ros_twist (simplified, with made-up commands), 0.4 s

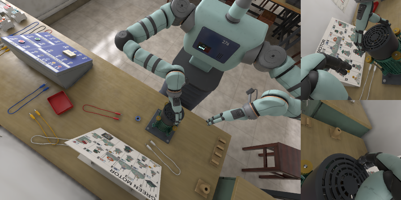R 416 -2 1011, 0 0 -100, 71 71 0, 81, tips 13 -14 101, 18 100 96, 3 99 100. L 381 182 1104, 0 0 -100, -71 71 0, 81, tips 13 10 103, 20 -89 104, 5 -89 105. Base. Camera 748 -48 1659, -45 -11 -89, -51 85 15

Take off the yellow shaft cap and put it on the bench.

right_twist: {linear: {x: 0.001, y: 0.001, z: 0.013}, angular: {x: 0.00, y: 0.00, z: 0.00}}
right_gripper: {position: 0.081}
right_thumb: {thumb_x: 0.000, thumb_y: 0.000, thumb_z: 0.000}
right_index: {index_x: 0.000, index_y: 0.000, index_z: 0.000}
right_middle: {middle_x: 0.000, middle_y: 0.000, middle_z: 0.000}
left_twist: {linear: {x: 0.001, y: 0.000, z: -0.001}, angular: {x: 0.00, y: 0.00, z: 0.00}}
left_gripper: {position: 0.081}
left_thumb: {thumb_x: 0.000, thumb_y: 0.000, thumb_z: 0.000}
left_index: {index_x: 0.000, index_y: 0.000, index_z: 0.000}
left_middle: {middle_x: 0.000, middle_y: 0.000, middle_z: 0.000}
cmd_vel: {linear: {x: 0.000, y: 0.000}, angular: {z: 0.000}}
